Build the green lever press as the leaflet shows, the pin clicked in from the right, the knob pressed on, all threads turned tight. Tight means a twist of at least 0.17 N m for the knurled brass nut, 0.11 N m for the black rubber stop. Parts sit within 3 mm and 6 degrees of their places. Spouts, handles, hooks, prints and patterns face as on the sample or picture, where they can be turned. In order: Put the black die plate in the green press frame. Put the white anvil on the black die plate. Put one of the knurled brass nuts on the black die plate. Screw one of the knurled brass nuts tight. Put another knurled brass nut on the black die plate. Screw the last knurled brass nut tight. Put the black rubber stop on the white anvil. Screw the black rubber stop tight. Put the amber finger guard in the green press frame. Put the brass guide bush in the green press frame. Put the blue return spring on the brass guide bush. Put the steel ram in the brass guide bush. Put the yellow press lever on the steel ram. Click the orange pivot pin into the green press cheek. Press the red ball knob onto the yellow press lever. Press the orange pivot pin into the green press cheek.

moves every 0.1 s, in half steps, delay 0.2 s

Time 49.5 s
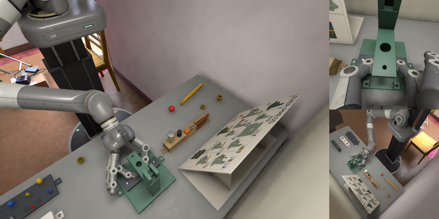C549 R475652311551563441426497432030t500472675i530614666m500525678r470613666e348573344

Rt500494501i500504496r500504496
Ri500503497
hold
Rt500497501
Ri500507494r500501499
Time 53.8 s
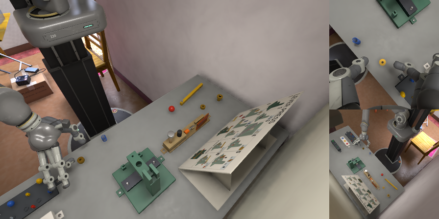C549 R415646323538592495503493400064t500446676i530625657m500533662r470624657e354491343

R503520500t500512484
Rt500511490
Rt500505500i500498502m500492497r500498502
Rt500495505i500501500m500499500r500501500
Rt500498499
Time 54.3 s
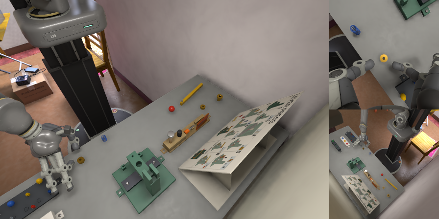C549 R413652323535594499510496401042t500465660i530625657m500530660r470624657e359495339

Rt500501496
Rt500504496i500499500
Rm500501500r500499501
Rt500503499m500500499
R503508500t500502500i500503497m500501500
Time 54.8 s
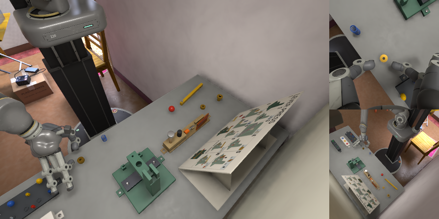C549 R413652323535594499509496401039t500466658i530622659m500529660r470625656e359495339

R506518500i500503497
R508532500i500503497
R510544498i500503497
R508538500i500503497
R506524500i500503497
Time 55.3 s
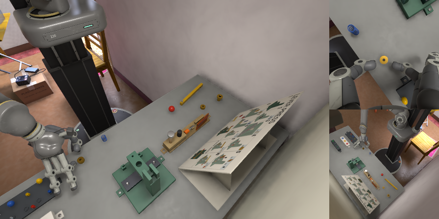C549 R414656323535594499509496401038t500468658i530619662m500530660r470625657e359499337

R503512500
hold
hold
Rt500505500i500509492m500495500
hold
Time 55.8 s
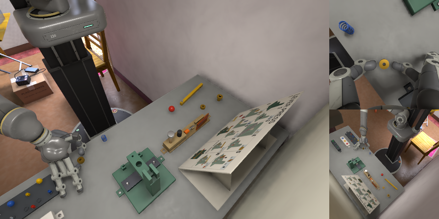C549 R415662323535594499509496401038t500469657i530616665m500530660r470625657e360504335

Rm500495500
Rm500495500
Rt500502501m500495500
Rt500503501m500495500
Rt500503500m500495500
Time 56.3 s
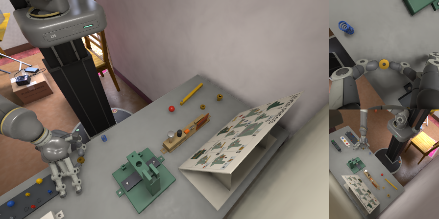C549 R416662323534594499509496401027t500473657i530620661m500523660r470625657e360504335

Rt500501500m500499500
Rt500500499i500504497m500497498r500499501
Rt500501499i500499500m500495497r500495504
R500496500i500496503r500492507
R500484500t500503499i500492506
R508472497500496500500i500492506r500492506
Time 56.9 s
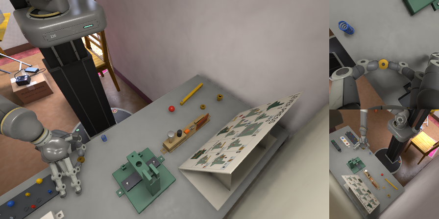C549 R416662323534594499509496401022t500474657i530621660m500519660r470624658e360504335

R527460487500492500500t500503499i500492506m500497499r500494504
R549458472501488501500i500494504r500497502
R571468458501482501500i500497502r500496503
R584480451500478500500t500502499i500499500m500497499r500496503
R587484451500476500500r500497502
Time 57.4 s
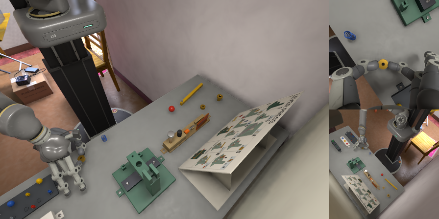C549 R423654319534594502517496401021t500474658i530609669m500519660r470613666e372496334

R586482452500476500500i500499500
R587482451499478499500i500501500
R586484449499478499500
R586484449500478500500i500501499
R580494461500480500500
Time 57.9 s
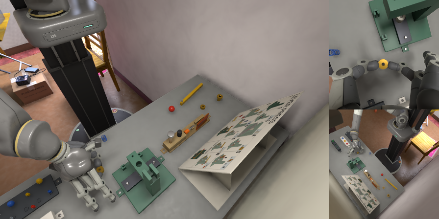C549 R445649307533594508536496407021t500474658i530609669m500519660r470610669e389496332

R572512481499486499500
R554526496499492499500
R528526505
R511518508
R504508504499500499500
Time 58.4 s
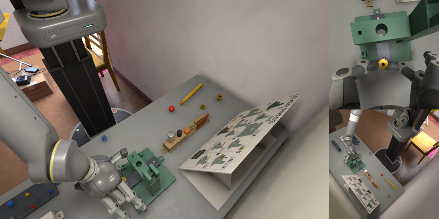C549 R465650298531594514551496414021t500474658i530609668m500519660r470610668e405504330

hold
hold
hold
hold
R499500499504500499500
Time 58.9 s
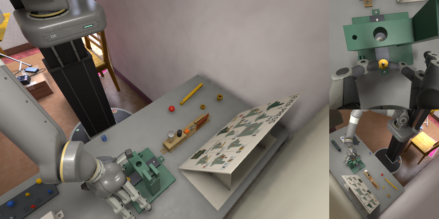C549 R467653299532594514551495414021t500474658i530609668m500519660r470610668e406506329

R500502497507500498500
R500504497
R500504497
R500506500
R500506500
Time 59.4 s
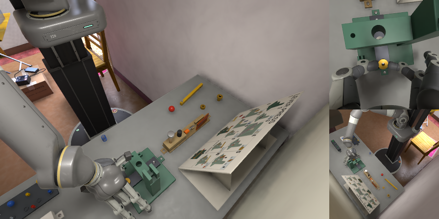C549 R467654299532593517551498414021t500474658i530609668m500519660r470610668e405508329

R500504500
R500502500
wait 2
R500502500t500501500m500499500
Rt500500501m500499500
Rt500498500m500502500
Rt500497500m500503500
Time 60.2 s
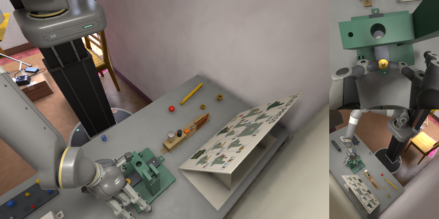C549 R467655299532593516551498414022t500474658i530609668m500519660r470610668e405509328

Rt500496500m500504500
Rt500495500i500504497m500506500r500504497
Rt500499500i500509494r500509493
Ri500510493r500511492
Ri500509494r500509493
Ri500507495r500506495
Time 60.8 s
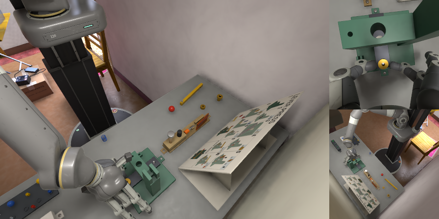C549 R467655299532593516551498414032t500470658i530613665m500526660r470614666e405509328

R499500507504500496500
R496502518513500490500i500502498r500504496
R489502514511500491500
R480500500503500500500
R470500499496500507500i500503497r500503497
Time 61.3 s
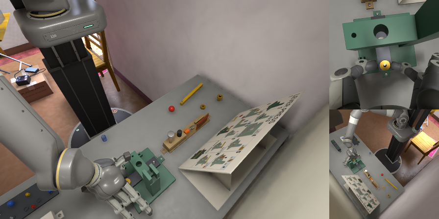C549 R466655301535591520551500414033t500471658i530623659m500527660r470621660e402511327

R465500505493500510500m500497499
R480500486494500509500m500496499
R516502446m500494498r500503497
R537500444501500501500m500498499
R528500491504500496500
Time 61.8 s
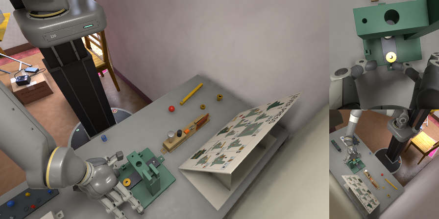C549 R460655300532593518551500414034t500471658i530622659m500528660r470621661e401509328

R520500528505500489500m500501500r500503497
R535498539508500483500
R554498527510500484500r500503497
R552500503508500489500r500503497
R526500511503500491500r500503497
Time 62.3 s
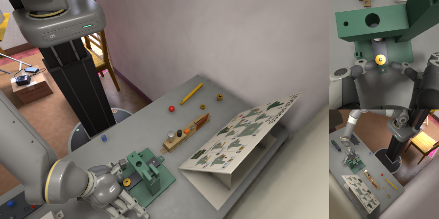C549 R467655297538590523551500414034t500469658i530622659m500527660r470619662e401515326

R475500548t500504499r500503497
R457498553499502501500
R470496510497502506500t500501500r500505496
R481502476496500510500r500506495
R471502469493500513500m500497499r500505496
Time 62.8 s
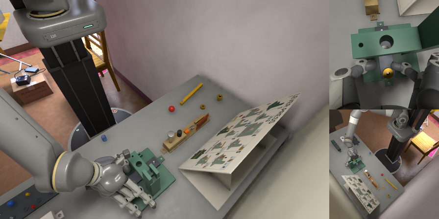C549 R469655306542587525551500414033t500471658i530622659m500527660r470616664e397514326

R459500482492500514500m500496499r500505496
R458500501493500513500r500505496
R480500486496500510500m500495499r500504496
R516502446m500493498
R536500443500500500500m500498499
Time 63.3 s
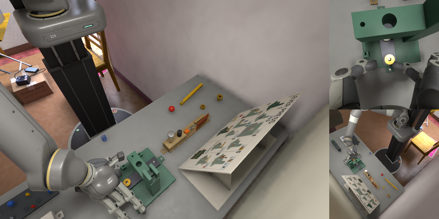C549 R461655301533592519551500414037t500471658i530622659m500531661r470622660e401509328

R527502490503500494500m500501500
R520500528504500490500
R535498539508500486500t500499501
R557498527510500484500t500499501
R555502503507502487500
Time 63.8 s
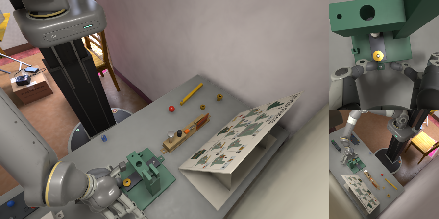C549 R464656294534592521551500414031t500472657i530622659m500526660r470624657e403513327

R526500511504502490500
R475500548t500504499
R455498554499500501500t500502499
R470496510496500507500
R481500476495500511500
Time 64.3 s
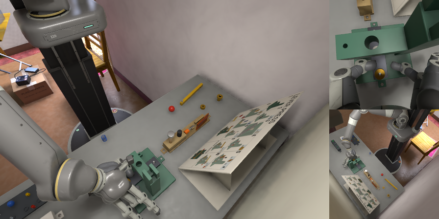C549 R471656303543587526551500414033t500470658i530622659m500527660r470624657e399516326

R471502469493500513500
R459500482493500513500m500496498
R456500499493500513500m500495498
R481500485496500510500
R519500446497500506500m500493497
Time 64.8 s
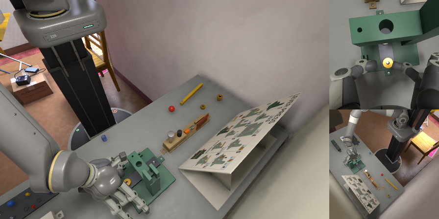C549 R463655301535591521551500414036t500471658i530622659m500530661r470624657e401510327

R536500443500500500500m500498500
R525502491504500496500m500501501
R520500528505500489500
R535498539508500483500t500499501
R556498526510500484500t500499502m500501500
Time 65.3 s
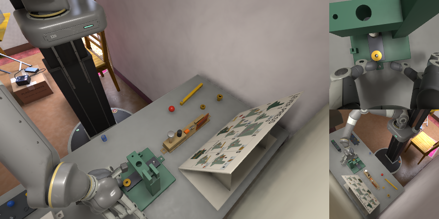C549 R464656293532593520551501414030t500472657i530622659m500526660r470624657e405513327

R554502502508502489500
R526500511503502491500t500503500
R477502550
R457500553499500501500
R470498510497500506500
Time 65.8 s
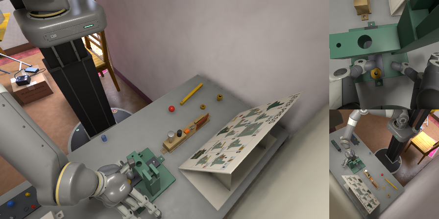C549 R474655299542587526551501414034t500469659i530622659m500527660r470624657e402518326

R481500476496500510500
R470502471493500513500
R459498482492500514500m500496499
R456500499493500513500m500495498
R481500485494500509500m500494498
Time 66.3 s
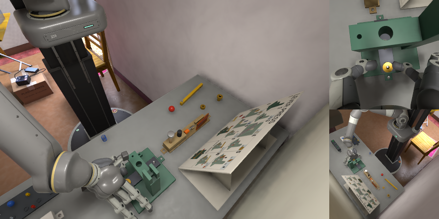C549 R466655302537590522551500414036t500471658i530622659m500531661r470624657e400512327

R518500445497500506500m500493497
R536500443501500501500m500498500
R528502491504500496500m500501501
R512500522503500491500m500502501
R510496524t500499500
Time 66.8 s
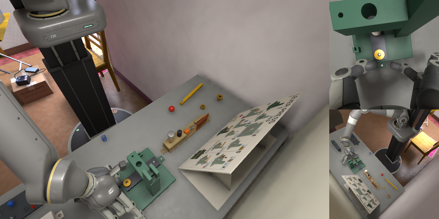C549 R464655293531593519551501414031t500471658i530622659m500525659r470624657e406513327

hold
hold
hold
hold
R519498510504500493500t500503499
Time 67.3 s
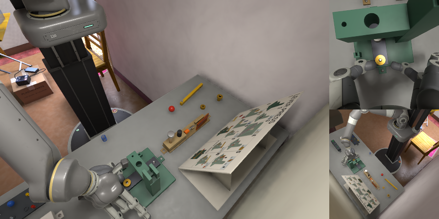C549 R466656296534592521551500414035t500469658i530622659m500527660r470624657e404513327

R536498518507500487500
R544500506508502486500t500504499
R540500499508500489500
R503500528503500494500t500506499
R471500558499500499500t500506499
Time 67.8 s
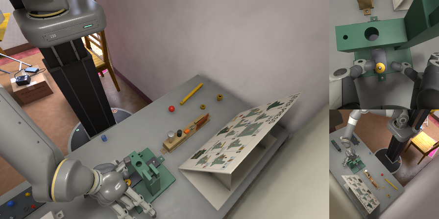C549 R471655299541588524551500414036t500468659i530622659m500527660r470624657e402517326

R462498536497500503500t500502500
R477498489496500507500t500499500
R477502469495500514500
R461502468490502516500m500499498
R445500477490502513500t500499500
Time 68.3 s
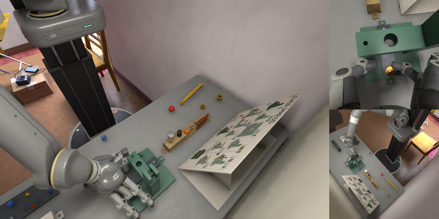C549 R468655305541588524551500414032t500472658i530622659m500528661r470624657e399513326

R443502481494504511500m500497497
R481502456499504507500m500492496
R530500434m500495498
R538500464501500499500m500499500
R523500511503498494500
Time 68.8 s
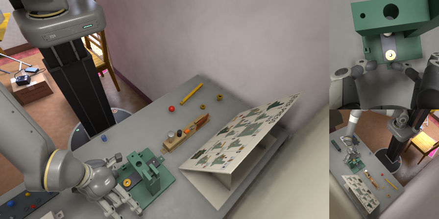C549 R460655298532593519550500414033t500471658i530622659m500528659r470624657e403510328

R513498529503500491500m500501501
R520498534506498491500
R525498532504488493500
R520500531504478496500t500499501
R502502513501472499500t500499501
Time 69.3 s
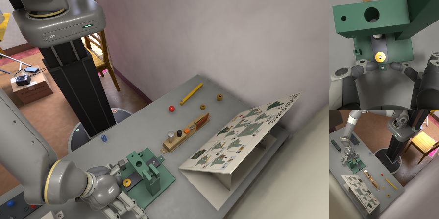C549 R464656296535591521552500415032t500471657i530622659m500527660r470625657e403514327

R497500500501474499500
R497498497500484500500t500501500
Rt500501500
hold
hold
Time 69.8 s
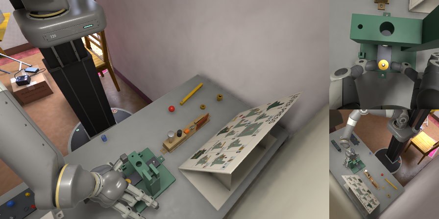C549 R467655300532590530569500428033t500471658i530622659m500527660r470625657e405516326

hold
hold
Rt500504500i500502498m500496500
Rt500505500m500495500
Rm500495500
Rt500503500i500503497m500495500
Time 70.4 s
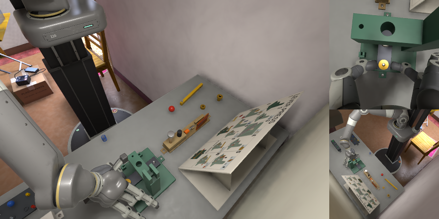C549 R467655300532590530569500428031t500472658i530622659m500526660r470625657e405516326

Rt500498500m500495500
Rm500495500
Rt500503498i500503497m500495497r500499501
Rt500511495i500500499m500484491r500494505
Rt500517491i500497503m500475484r500493506
